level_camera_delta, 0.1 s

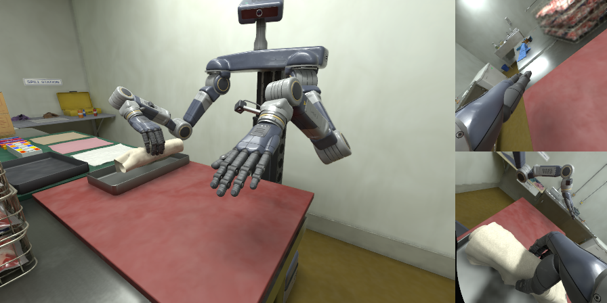R -268 231 729, 14 99 -8, 84 -16 -52, 48, tips 18 2 124, 21 65 126, 3 64 126, -13 62 122, -28 59 110. L 38 205 396, -9 99 -12, 57 15 81, 29, tips 56 -104 74, 27 -143 97, 4 -153 102, -18 -144 98, -40 -123 85. Base. Camera 1206, 0 31 95, 100 0 0

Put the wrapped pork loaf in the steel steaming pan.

R500499500500500500485t498521499i500489497m500495498r501496498l500500500 L500500500500500500501t500500500i500500500m500500500r500500500 B500500500
